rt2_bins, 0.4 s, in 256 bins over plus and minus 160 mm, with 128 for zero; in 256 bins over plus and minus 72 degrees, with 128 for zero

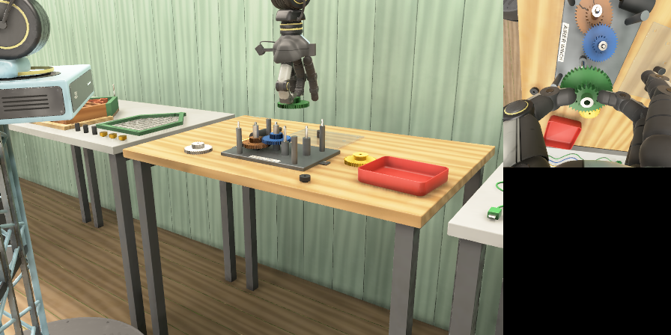R 702 149 166, 2 3 -100, 60 80 4, 30, tips 0 -28 157, 30 94 176, 0 25 159, -30 95 176. Base. Camera 354 -1092 387, 17 94 -30, 98 -19 -3

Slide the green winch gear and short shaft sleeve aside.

0 151 121 108 129 129 152 229 128 128 128 128 128 128 128 128 128 128 128 128 128 128 128
